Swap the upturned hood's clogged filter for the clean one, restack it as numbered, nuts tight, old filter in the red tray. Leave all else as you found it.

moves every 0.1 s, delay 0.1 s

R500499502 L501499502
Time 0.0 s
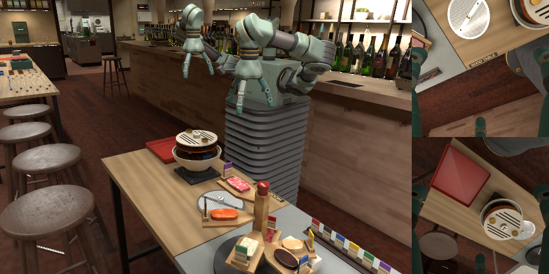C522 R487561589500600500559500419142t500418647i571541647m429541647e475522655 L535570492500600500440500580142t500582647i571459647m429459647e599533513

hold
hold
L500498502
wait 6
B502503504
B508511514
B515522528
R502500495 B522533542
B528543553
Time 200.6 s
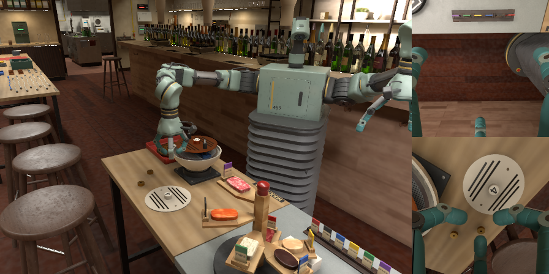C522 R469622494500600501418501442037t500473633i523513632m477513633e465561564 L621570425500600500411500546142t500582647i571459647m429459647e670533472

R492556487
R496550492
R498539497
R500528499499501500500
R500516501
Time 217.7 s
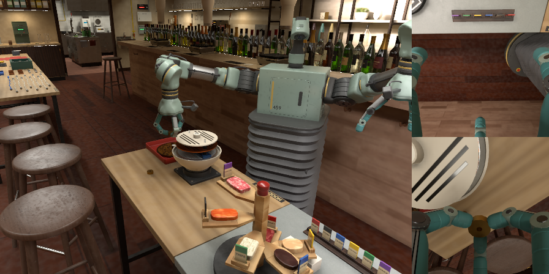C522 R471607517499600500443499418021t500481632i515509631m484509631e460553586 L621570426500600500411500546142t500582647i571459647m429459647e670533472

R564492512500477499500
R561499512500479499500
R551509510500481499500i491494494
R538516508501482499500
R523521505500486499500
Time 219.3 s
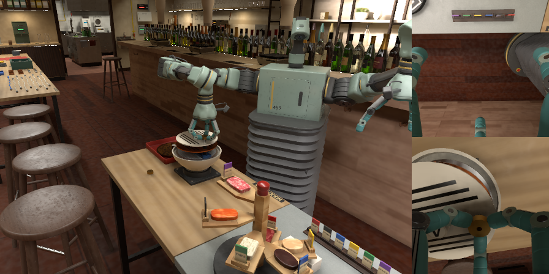C522 R500614522500600500483500401022t500480632i516509631m484509632e461554581 L621570426500600500411500546142t500582647i571459647m429459647e670533472

R500504501
R500504501
R500504501
hold
hold
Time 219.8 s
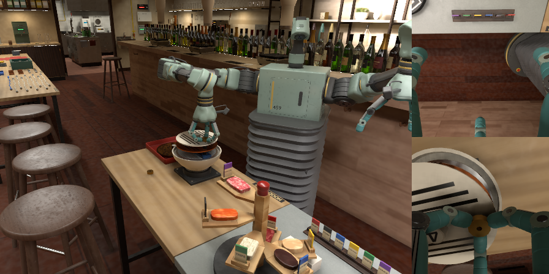C522 R500617522500600500483500401022t500480632i516509632m484509632e461556581 L621570426500600500411500546142t500582647i571459647m429459647e670533472

Rt500506497m507495496
hold
Rt500507496i492495495m508494494
R500500501500504500500t500508495i491494494m509493493
R500500501500524500500
R500499501500548500500t500507497i493495496m507495496
R500499502500567500500t500507496i491495495m508494495
R500499502500574500500t500508496i491494495
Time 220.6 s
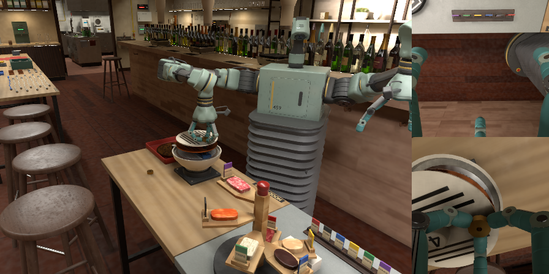C522 R500617522500600500461500408021t500480631i516509631m485509631e461557580 L621570426500600500411500546142t500582647i571459647m429459647e670533472

R500500502500576500500m509493494
R500500502500576500500
R500500502500577500500
R501500502500577500500
R501500502500577500500
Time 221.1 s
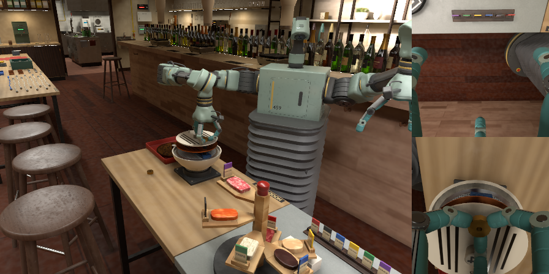C522 R500617522500600500400500494021t500480632i516508631m485509631e460561580 L621570426500600500411500546142t500582647i571459647m429459647e670533472

R501499502500576500500
R501499502500576500500
R501500502500576500500
R502500501500576500500
R502500501501576500500
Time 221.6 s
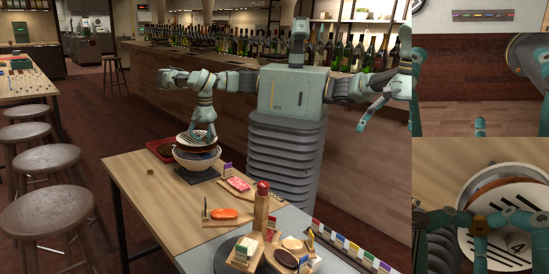C522 R500617523500600500451500587021t500480632i516508631m485509631e459567580 L621570425500600500411500546142t500582647i571459647m429459647e670533472

R502500501501576500500e501518492
R501500501501576500500
R501500501500577500500i490495494m508492494
R501499500500577500500
R501500500500577500500
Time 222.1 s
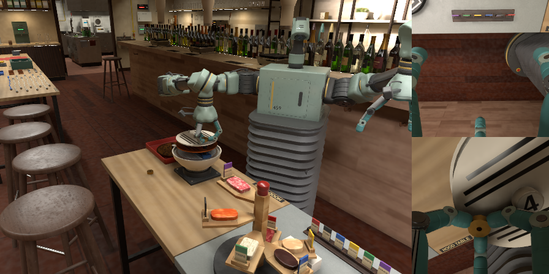C522 R500617523500600500558500582021t500480632i516508631m485509631e460574578 L621570425500600500411500546142t500582647i571459647m429459647e670533472

R501500500500576500500
R501500500500576500500e504521491
R500500500500576500500
R500500500501574500500
R500500500501572500500
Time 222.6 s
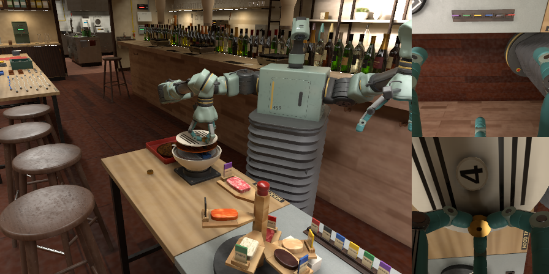C522 R500617522500600500599500483021t500480632i516509631m484509631e461582575 L621570426500600500411500546142t500582647i571459647m429459647e670533472

R500499500500570500500e502507496
R499500501500569500500
R500500501500555500500
R500500501500533500500
hold
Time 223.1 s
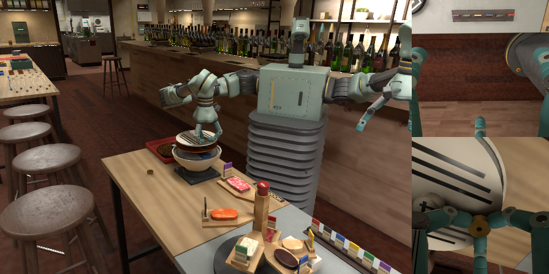C522 R500617522500600500537500407021t500480632i515509631m484509631e462586574 L621570425500600500411500546142t500582647i571459647m429459647e670533472

hold
hold
Ri491494495m508493495
R500499501t500504498i496497498m504496498
R500497501500495500500t500499500i499500500m501500500e499494500
R500496501500474500500t500498500i501501500m499501500e496477505
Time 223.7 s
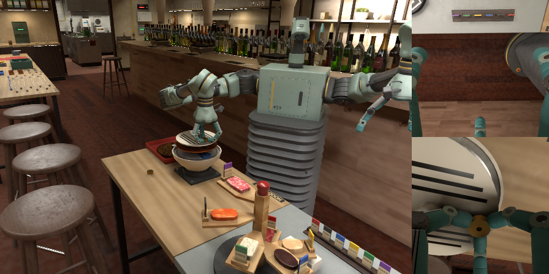C522 R500617522500600500526500404021t500480632i516509632m484509632e462586574 L621570425500600500411500546142t500582647i571459647m429459647e670533472

R501494501500451500500t500497500i502501500m498501500e494466508
R501494502499433500500t500497499i503501499m497502499
R501496502499426499500t500497499i503501499
R501498502500424499500
R501499502500424500500t500499501i502501501m498501501
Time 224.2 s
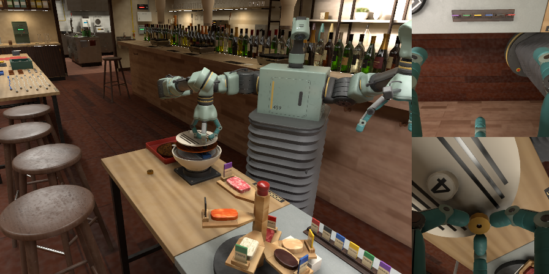C522 R500616522500600500587500450030t500475631i519511631m481511631e460576577 L621570426500600500411500546142t500582647i571459647m429459647e670533472

R501499502500424500500t500500501i502501501m498501501
R500498502499424500500m498501501
R500498502500424500500
R500498502500424500500
R500499502500424500500
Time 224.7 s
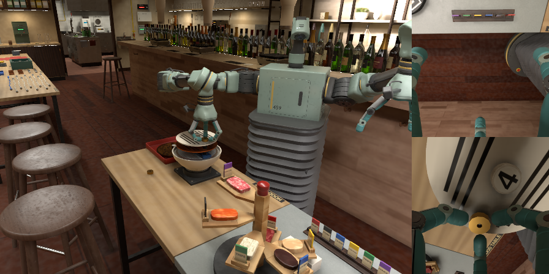C522 R500616523500600500582500557033t500475632i521512632m479512632e460569579 L621570426500600500411500546142t500582647i571459647m429459647e670533472

R499499502500424500500
R499499502499424500500
R499499501499424500500
R500499501499424500500
R500499500500424500500
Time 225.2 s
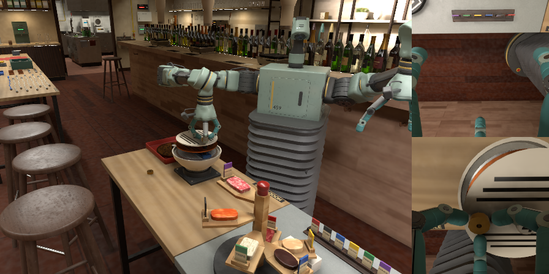C522 R500616523500600500484500599033t500475632i521512632m479512632e460563580 L621570426500600500411500546142t500582647i571459647m429459647e670533472

R500498500500424500500
R500498500500424500500
R500499500500423500500
R500499500500423500500
R500499500500424500500
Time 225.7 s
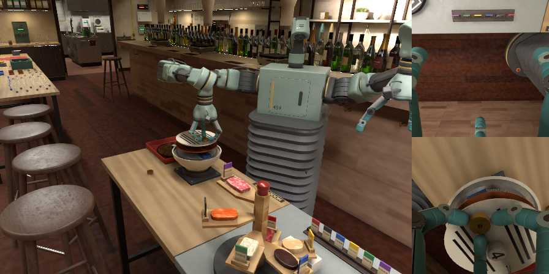C522 R500616523500600500404500528033t500475632i521512632m479512632e460558581 L621570425500600500411500546142t500582647i571459647m429459647e670533472

R500499500500424500500
R501499500500424500500
R501500500499424500500t500505500i497498500m503498500
R501502501500424500500i496498500m504498500
R501503501500428500500t500505500
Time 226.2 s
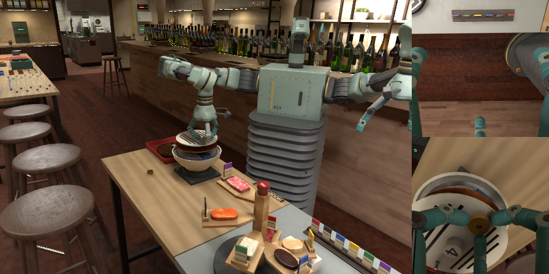C522 R500616522500600500433500426030t500477632i520511632m480511632e461553581 L621570425500600500411500546142t500582647i571459647m429459647e670533472

R501503501500448500500t500499500i498499500
Rt500500499i498499499m502499499
Rt500504497i494497496m506497496
Rt500506497i493496496m507496496
Rt500504498i496497497m505498497
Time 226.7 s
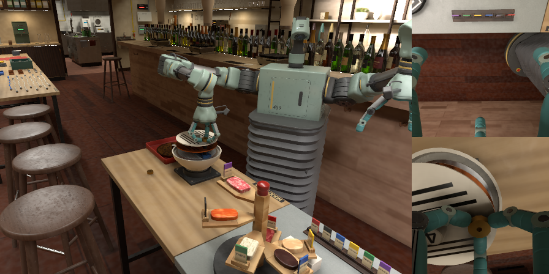C522 R500617522500600500483500401023t500479632i516509631m483509631e462552581 L621570426500600500411500546142t500582647i571459647m429459647e670533472

R500498501500504500500t500504498i495497497m505497497
R500498501500525500500
R499498501500549500500
R499499501500567500500
R499498501500574500500
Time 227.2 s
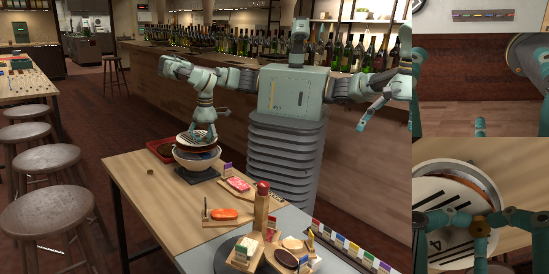C522 R500617522500600500451500413022t500479632i516508631m484510631e461553581 L621570425500600500411500546142t500582647i571459647m429459647e670533472

R500498502500576500500t500505497i494498496m505496496
R500498502500577500500t500506497i492497496m506495496
R500499502500576500500i491497495m507494495
R500498502500576500500t500506497
R500498503500576500500
